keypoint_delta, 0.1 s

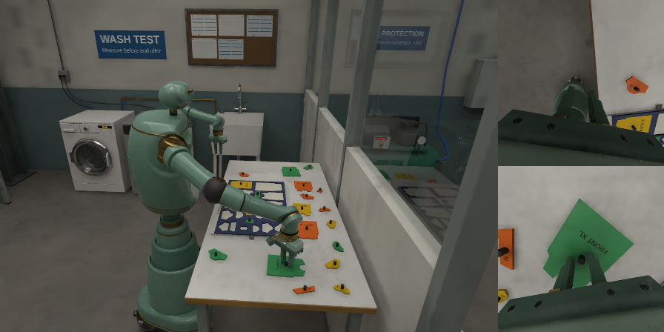R 158 814 960, 0 100 0, -67 0 74, 26. L -197 702 1909, 0 100 1, 90 1 -43, 26. Base. Camera 827, 0 39 92, 100 -1 0

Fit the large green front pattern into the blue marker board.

R500499500500501501500501501 L500500500
